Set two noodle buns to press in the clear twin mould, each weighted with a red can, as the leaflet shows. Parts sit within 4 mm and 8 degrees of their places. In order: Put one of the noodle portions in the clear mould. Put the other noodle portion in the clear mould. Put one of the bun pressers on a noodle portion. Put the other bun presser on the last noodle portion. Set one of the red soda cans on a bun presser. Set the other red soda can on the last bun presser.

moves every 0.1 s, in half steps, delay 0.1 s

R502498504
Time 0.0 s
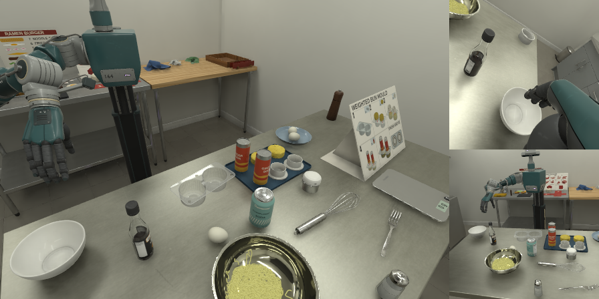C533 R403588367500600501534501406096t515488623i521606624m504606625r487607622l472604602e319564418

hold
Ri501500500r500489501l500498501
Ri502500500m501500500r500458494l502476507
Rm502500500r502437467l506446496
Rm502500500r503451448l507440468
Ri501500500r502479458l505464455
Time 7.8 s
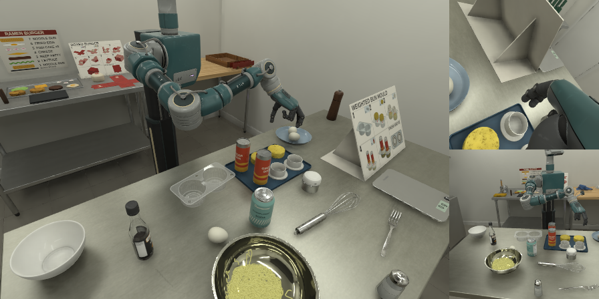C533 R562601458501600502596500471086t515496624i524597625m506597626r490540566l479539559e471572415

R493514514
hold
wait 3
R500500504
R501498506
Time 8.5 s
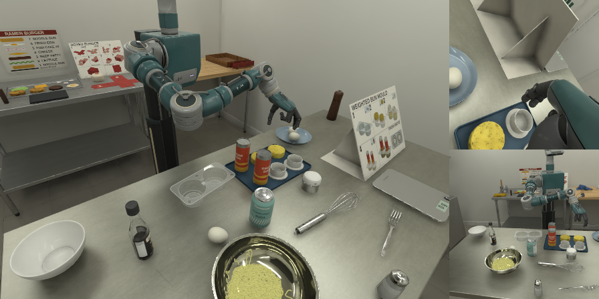C533 R561603459500600500596500473086t515496624i524597625m506597626r490540566l479539559e472572415

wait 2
R499500503
hold
R497506504
R498516505
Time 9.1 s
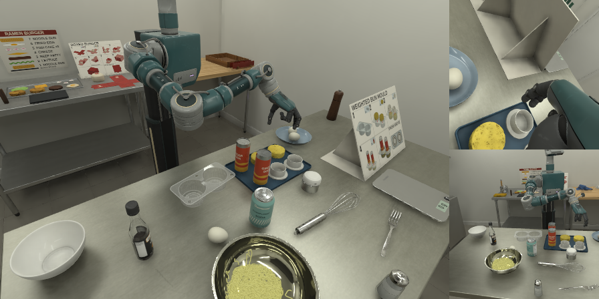C533 R561603460500600500596500473086t515496624i524597625m506597626r490540566l479539559e472573415

R498534505
R496556506
R496572506
R497576504
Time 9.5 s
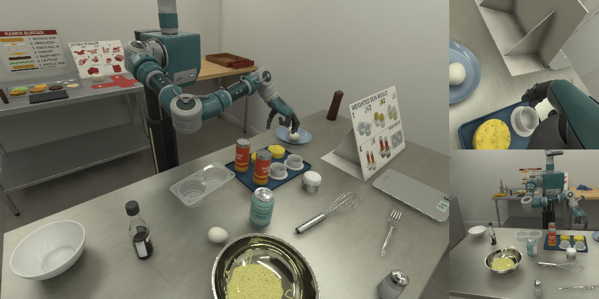C533 R560612460500600500596500473086t515496624i524597625m506597626r490540566l479539559e470579417

R497564504e492526506
R497544504
R499522503
hold
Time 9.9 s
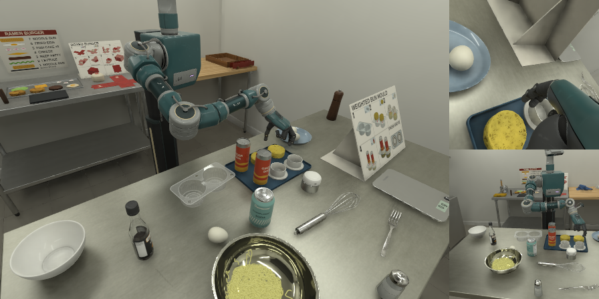C533 R560625461500600500596500473086t515496624i524597625m506597626r490540566l479539559e468583417

hold
hold
R502514504
R502528504
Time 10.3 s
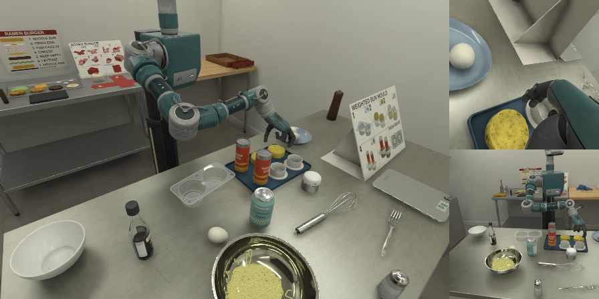C533 R560625460500600500596500473086t515496624i524597625m506597626r490540566l479539559e468583417

R500538504
R499538503t500504500i500497500m500498500
R499526503t500509500i500492500m500492500
R499512503t500512500i500488500m500489500
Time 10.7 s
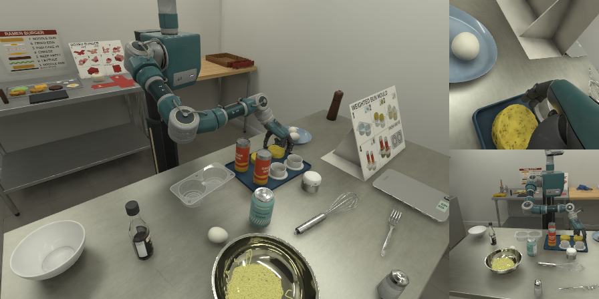C533 R560633461500600500596500473078t515501624i524593625m506594626r490540566l479539559e467587419

Rt500505500i500495500m500490500
Ri500501500m501500500
Rt500508500i500498500m500499499r500500499l500500499
Rt500515500i500494500m500496499r500500497l500500497
Rt501518500i499492500m500492499l501500497
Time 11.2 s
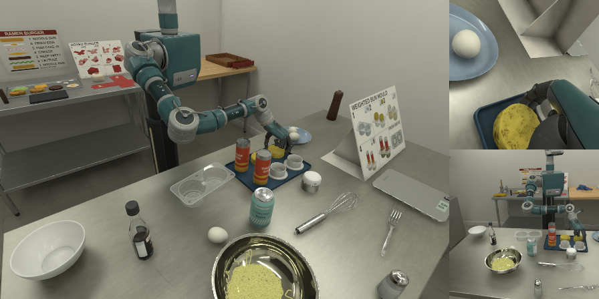C533 R560634461500600500596500473069t515505624i524589625m506590625r490540566l479539559e467587419

Rr500500497
R501498502t501517499i499491500m500490499r500500497l501501498
R501486502r500500497l500500498
R501468502r500500497l500500498
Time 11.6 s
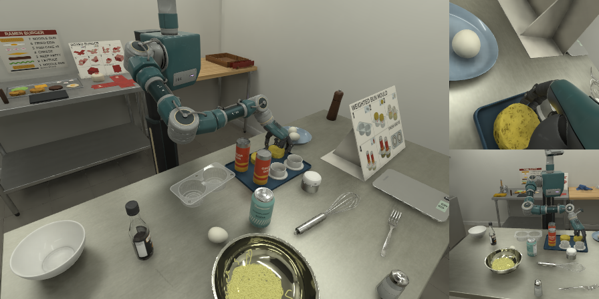C533 R560633460500600500596500473066t515507625i524588625m506589625r490540561l479540555e467587419

R496440500r500500497l500500498e507468486
R491416495
R481404487r500501498l500501498
R470406479
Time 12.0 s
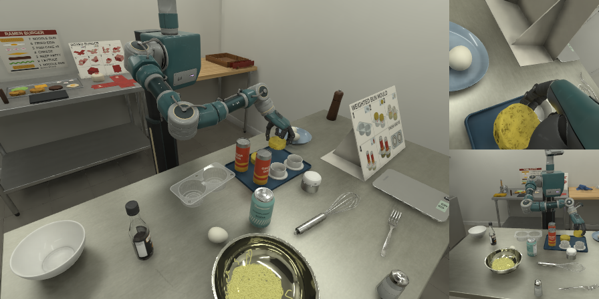C533 R558617459500600500596500473066t515507625i524588625m506589625r491540558l479540553e467580415

R459412468
R448420460r499501499l500501499
R438434452e445464453
R431446446
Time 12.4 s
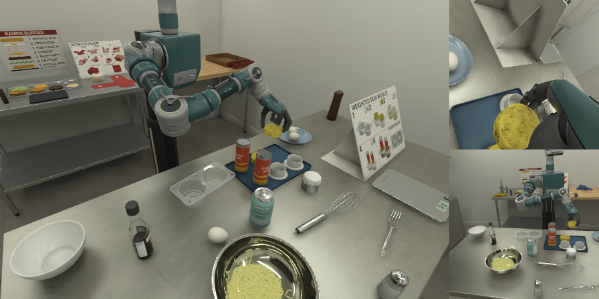C533 R547600450501600500596499473066t515507625i524588625m506589625r490541557l478541551e459572406

R426460442t500516499i500491500r500501499
R423470439
R420482438
R418490439
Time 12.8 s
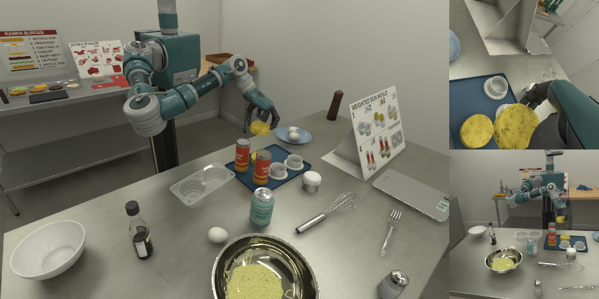C533 R531593436501600500596499473066t515507625i524588625m506589625r490542556l478541551e440569397

R419498436
R419502436e388484486
R420508438e382482493
R420514438e382480502
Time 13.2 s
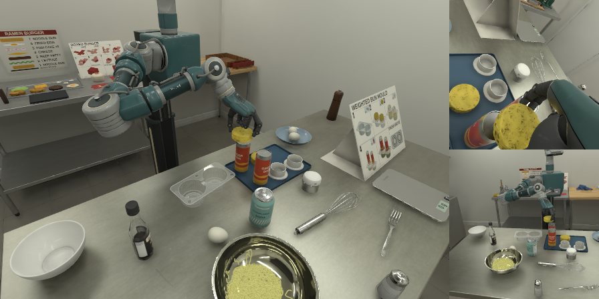C533 R513594421501600500596499473066t515507625i524588625m506589625r490542556l478541551e416566394

R420520438
R421524440
R424530441
R426534440499500503500
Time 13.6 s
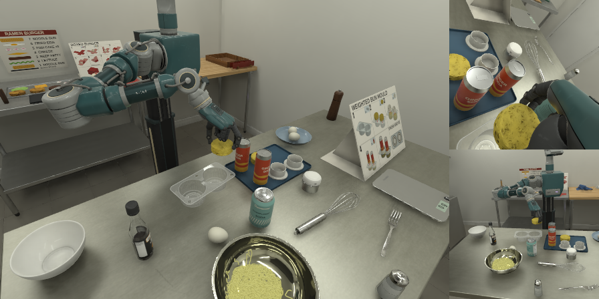C533 R496600407501600500596500474066t515507625i524588625m506589625r490542556l478541551e391561398

R426540442
R431546446
R438554452
R448558460
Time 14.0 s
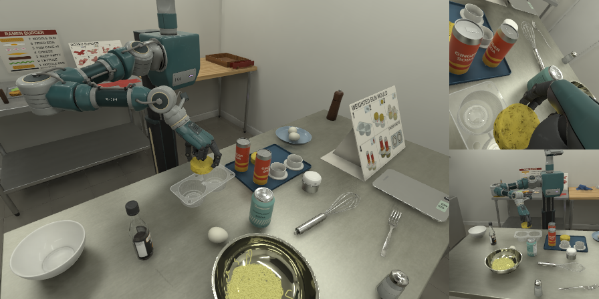C533 R481610395500600500596500474066t515507625i524588625m506589625r490542556l478541551e376555404

R467550476
R485534492
R496518500
hold
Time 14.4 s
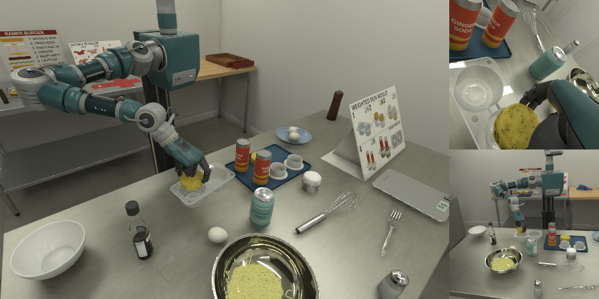C533 R477618391500600500596500474066t515507625i524588625m506589625r490542556l478541551e373554406

hold
Rt502516499i499491500r500501499
hold
R501510502
R502524499t500512500i499493500m500493500
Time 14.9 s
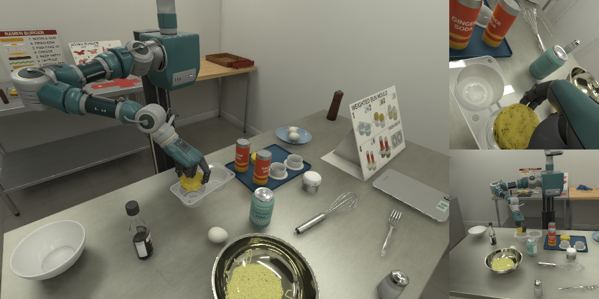C533 R477619391500600500596500473066t516507625i524588625m506589625r490543556l478541551e373554406

R502532499t500504500i500498500m500498500
R501530502t499500500i500501500m500501500
R500518504t500499500i500502500m500502500
Rt500499500i500502500m500502500
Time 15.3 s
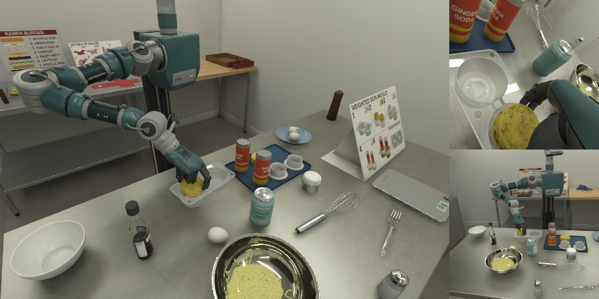C533 R477625390499600500596501474069t516505625i524589625m506590625r490543556l478541551e374556405

Rt500498500i500502500m500502500
R499498503t500494500i500505500m500505500r500499502l500499501
Rt499492500i500506500m500506500l501498503
Rm500504500r500499505l501498505
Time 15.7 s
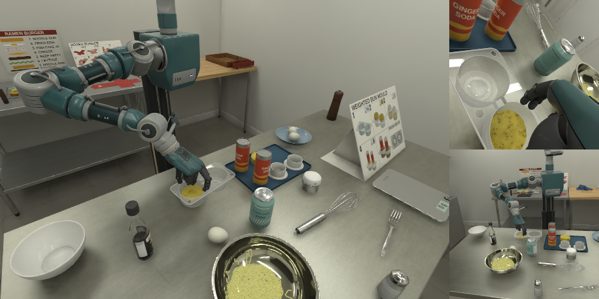C533 R477625390500600500596500473078t516501625i524593625m506594625r490542557l478541552e374556405

hold
Rr500497504
R500496504r500499505l500500502
R503486507
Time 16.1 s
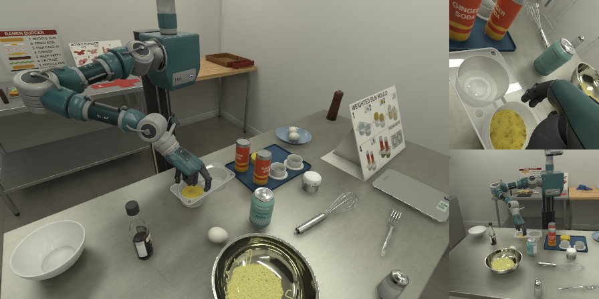C533 R477625390500600500596500473085t515496625i524596625m506597625r490540562l479539556e374556405

R510472513i500501500r500500502l500500502
R531458530r500500501l500500502
R553448548
R568446561499498498500
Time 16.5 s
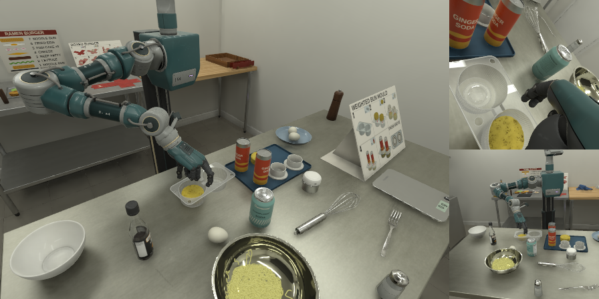C533 R481618394500600500596500473086t515496625i524597625m506597625r490540565l478539559e378558403

R572448566e562526473
R575452567500500500500e577526471
R576454568
R577460570
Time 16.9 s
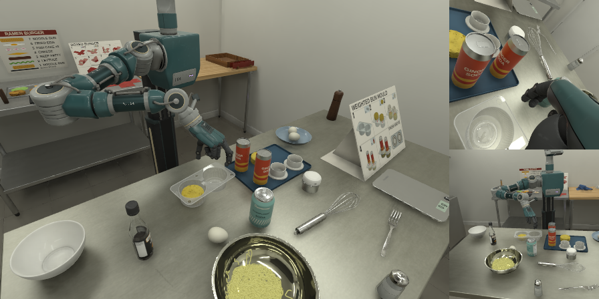C533 R497608408500600500597500474086t515496625i524597625m506597625r490540566l478539559e395565397

R578462572
R579466571
R580472573
R580480573e614510504
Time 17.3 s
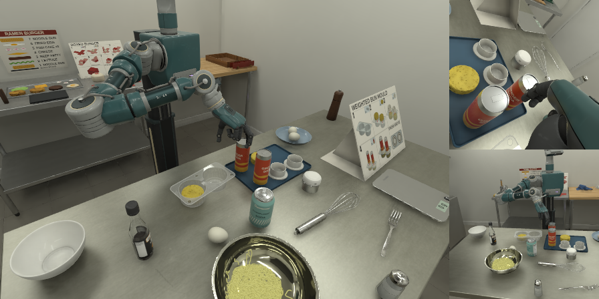C533 R514600423500600500597500474086t515496625i524597625m506597625r490540566l478539559e420570395

R581488575e611504510
R580504573
R577524570
R562554557
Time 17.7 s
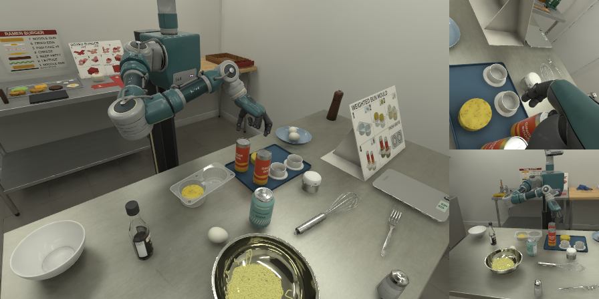C533 R532599438499600500597500474086t515496625i524597625m506597625r490540566l478539559e444572400

R544578541
R522592523
R507592510
R500574504e484530508
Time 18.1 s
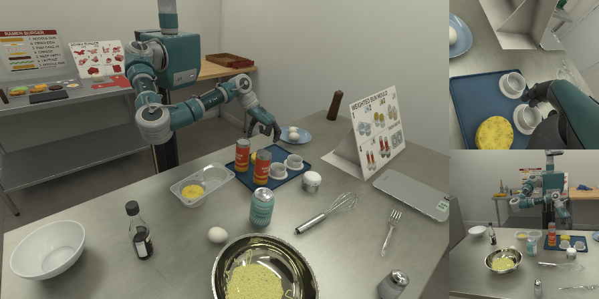C533 R540613446499600500597501474086t515496625i524597625m506597625r490540566l478539559e449580404

R499546503
R499522503
R499508503
hold
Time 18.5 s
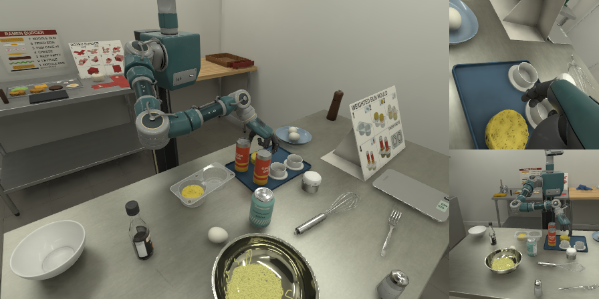C533 R540625446500600500597500474086t515496625i524597625m506597625r490540566l478539559e447585406

hold
R501512502
R500526500
R500538500
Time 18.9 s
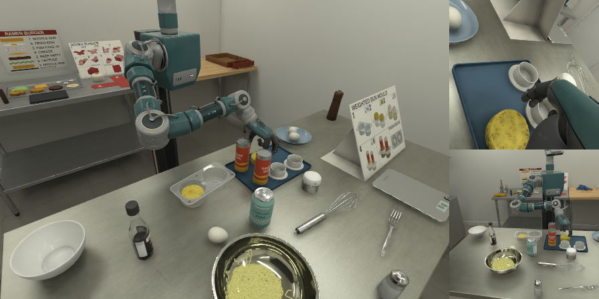C533 R540627446500600500597500474086t515496625i524597625m506597625r490540566l478539559e446586406

R499538503t500502500i500497500m500497500
R500526504t500508500i500491500m500492500
R499512503t500511500i500488500m500488500
Rt500504500i499500500m500499500
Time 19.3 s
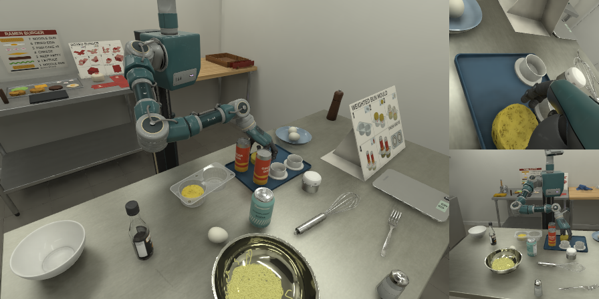C533 R540634445500600500597500474074t515502625i524591625m506591625r490540566l478539559e445589407

Rt500503500i499500500m500499500
Rt500509500i499497500m500496499r500500497l501501498
Rt500515500i500492500m500492499
Rr500500497l501500497
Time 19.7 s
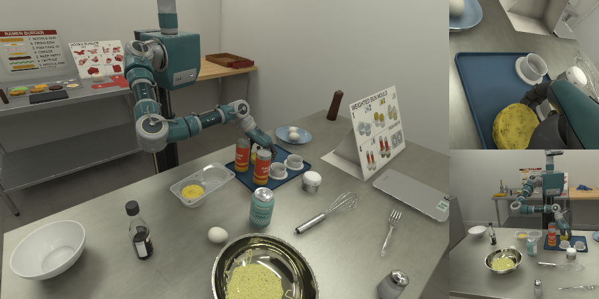C533 R540634445500600500597500474068t515505625i523589625m506589625r490540563l479540558e445589407

Rt501516499i500491500m500490499r500500497l500500498
R502498504r500500497l500500498
R502486504i499491500r500500497l500500498
R499466503r500500497l500501498
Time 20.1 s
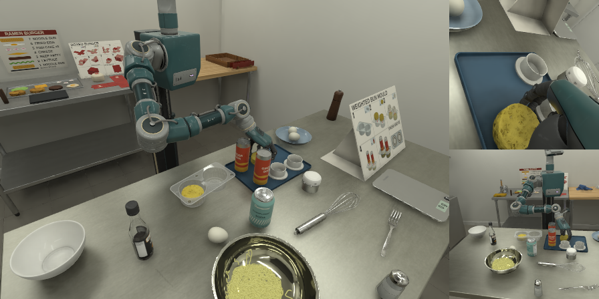C533 R541633445500600500597500474066t515506624i524587625m507588625r490540560l479540555e445588407

R499438503
R499414503500498500500r500501498l500501498e511458482
R496398500500496500500e512448479
R491392495500494500500e506448480
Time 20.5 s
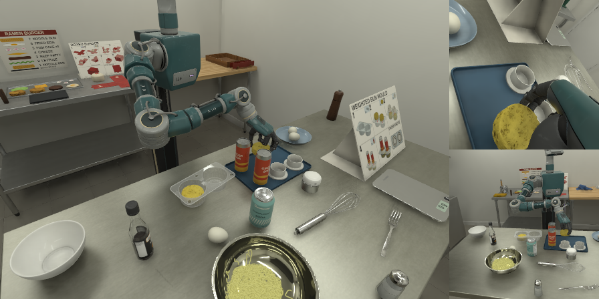C533 R540616445500600500597500475066t515506624i523587625m507588625r491541557l478541552e447580404

R484394490500494500500r499501499l500501498e496448478
R475400481500494500500e487448477
R460410470500494500500e466454474
R446424459500494500500r500502499e443460472
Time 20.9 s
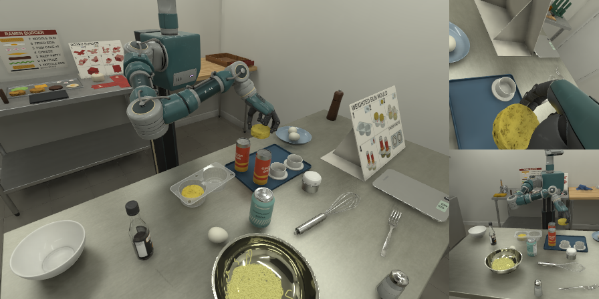C533 R536597441501600500598499479066t515506624i523587625m507588625r490541556l478542551e446572400

R432452448501494502500
R422480441501494502500
R420508438500494500500
R421528440500494500500
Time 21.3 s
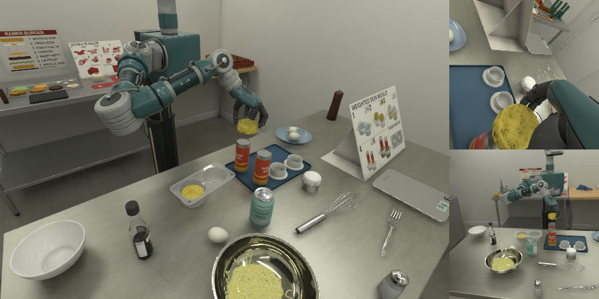C533 R518589427501600500599499484066t515506624i523587625m507588625r490543556l478542550e423566394

R425544444499494503500
R432556448499494503500
R438566452500494500500
R442572456500496500500
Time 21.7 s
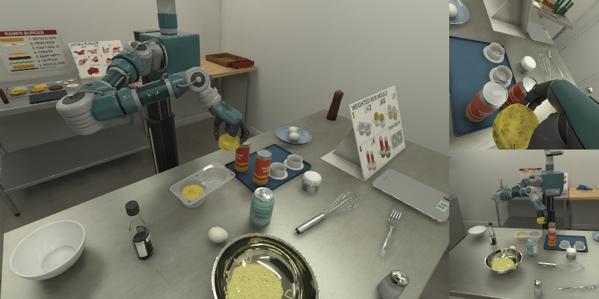C533 R505599416500600500599500488066t515506624i523587625m507588625r490543556l478542550e405566395

R450578464500496500500
R463578473
R478562486
R491540495
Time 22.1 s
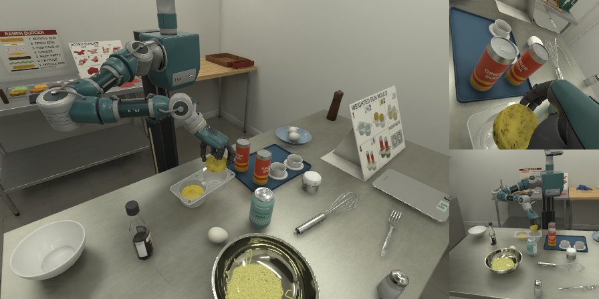C533 R495617408500600500600500491066t515506624i523587625m507588625r490543556l478542550e389566400

R498518501
R499504503
hold
hold
R500510504
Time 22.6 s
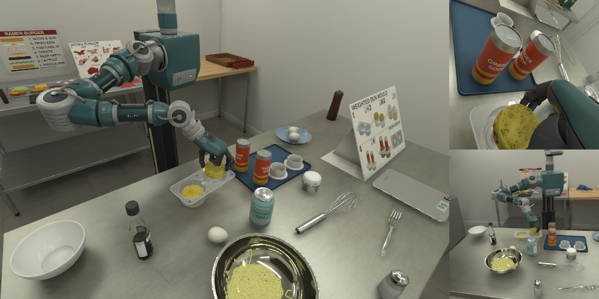C533 R495620408500600500600500491066t515506624i523587625m507588625r490543556l478542550e388567400

R500522504t500512500i500494500m500494500
R500526504t500504500i500498500m500498500
R501522502t500499500i500501500m500501500
R501514502t500499500i500501500m500501500e502496499
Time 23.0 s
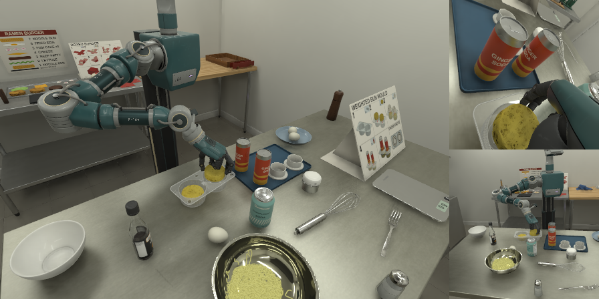C533 R495625408500600500600500491069t515504624i524588625m507589625r490543556l478542550e388568400

Rt500499500i500502500m500502500
Rt500498500i500502500m500502500
Rt500495500i500506500m500505500r500499501l500499501
Rt500493500i500507500m500506500r500499502l501497503
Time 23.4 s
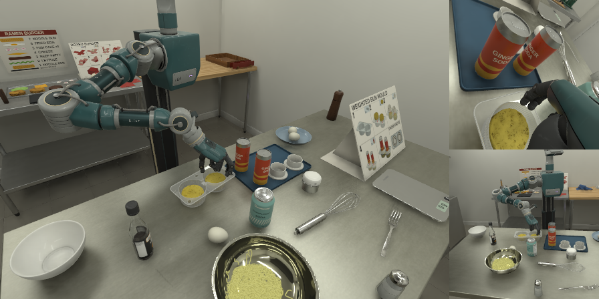C533 R495626408500600500600500491075t515502624i524591625m507592625r490543556l478542551e389568400

Rt500495500r500498506l500499504
Rr500499504l500499503
Rr500499507l501499505
R500496504l501499504
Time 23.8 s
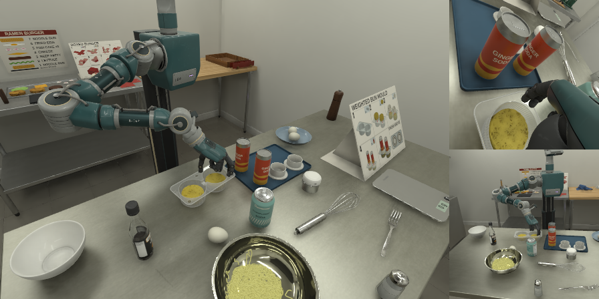C533 R495626408500600500600500491085t515496624i524596625m507596625r490541562l478539555e389568400

R500484504r500499503l501500504
R504468503t500503500i500497500m500497500r500500502l500500502
R514442507t500505500i500495500m500495500r500500501
R530422512t500505500i500495500m500495500
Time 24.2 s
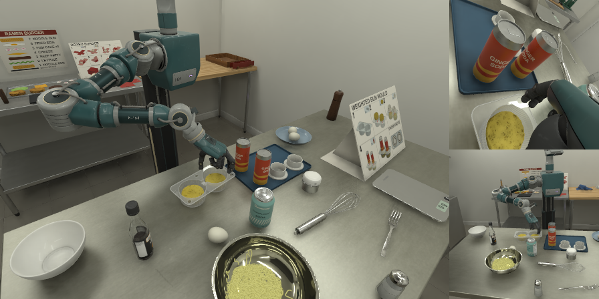C533 R496619408500600500600500491079t515499624i524593625m507594625r490540566l479539559e390566399

R552418518i500499500m500499500
R569424521t500508500i500497500m500496500r500500499l500500499
R583436526t500502500i500499500m500499500r499500500l501500500
R590446527t500506500i500496500m500496500r500500499l500500499
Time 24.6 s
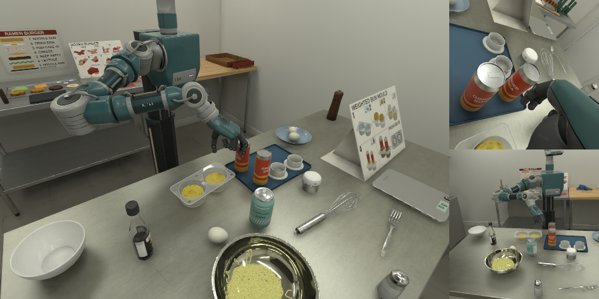C533 R508604412500600500600500491070t515505624i524590625m507590625r490540566l479539559e400567396

R593460529t500497500i500501500m500501500r500500501l500500501
R597470532i500501500e610498499
R601482532
R602494530t500499500
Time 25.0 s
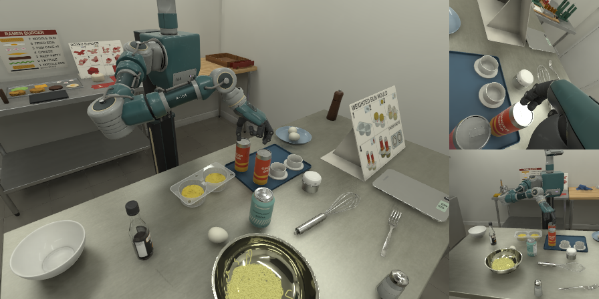C533 R528596418500600500600500491071t515504624i524590625m507590625r490540566l478539560e424569395

R598514531
R593532529
R577556524
R557578518
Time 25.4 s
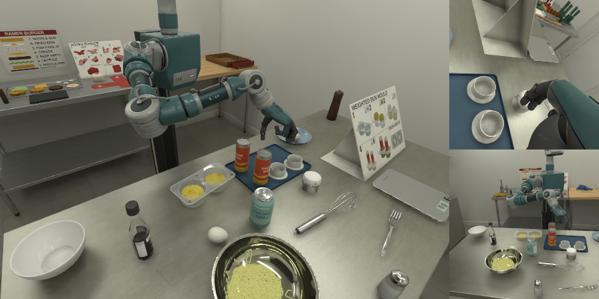C533 R551602424499600500600501491072t515503624i524590625m507590625r490540567l478539560e449572401

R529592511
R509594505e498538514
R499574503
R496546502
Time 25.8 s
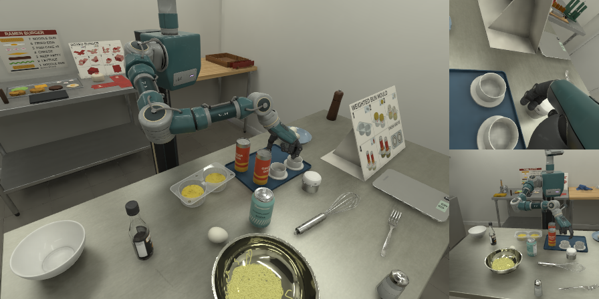C533 R555620425500600500600500491072t515503624i524590625m507590625r490540567l478539560e451579405

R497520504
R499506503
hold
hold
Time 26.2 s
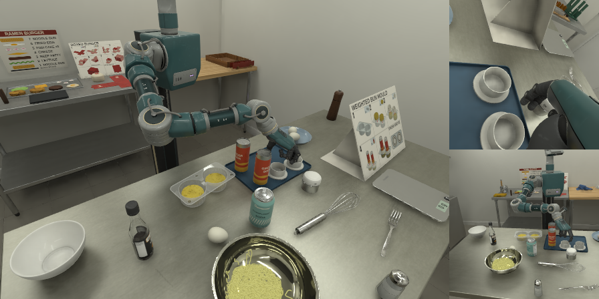C533 R555623425500600500600500491072t515503624i524590625m507590625r490540567l478539560e450581405

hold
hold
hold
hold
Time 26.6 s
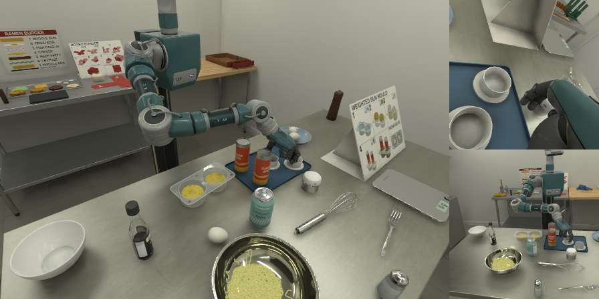C533 R555623425500600500600500491072t515503624i524590625m507590625r490540567l478539560e450581405

hold
R496498515498498501500
R492496530
R486492555500494500500
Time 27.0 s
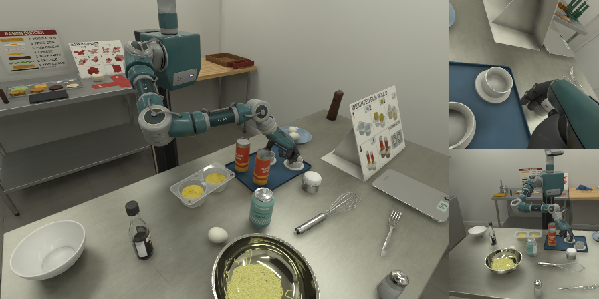C533 R555623428500600500600500492072t515503624i524590625m507590625r490540567l478539560e450581406

R479490574500492500500
R476492582500490500500
R478496581500490500500
R485504558500494500500
